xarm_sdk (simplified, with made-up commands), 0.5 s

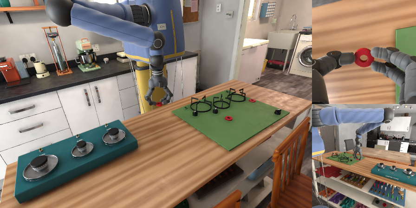R 518 -354 108, 0 -1 -100, 26 96 -1, 29, tips 0 -28 159, 15 22 160, -15 24 160. Base. Camera 1282 -838 584, -76 46 -47, 55 83 -7
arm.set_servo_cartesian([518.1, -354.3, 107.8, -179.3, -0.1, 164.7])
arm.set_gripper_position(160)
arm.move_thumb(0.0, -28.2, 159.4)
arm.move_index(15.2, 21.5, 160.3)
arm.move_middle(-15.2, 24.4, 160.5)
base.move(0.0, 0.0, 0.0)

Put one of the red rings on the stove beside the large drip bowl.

arm.set_servo_cartesian([506.2, -480.9, 108.2, -178.9, 0.1, 164.6])
arm.set_gripper_position(79)
arm.move_thumb(0.0, -21.1, 156.3)
arm.move_index(15.2, 15.6, 157.5)
arm.move_middle(-15.2, 17.5, 157.6)
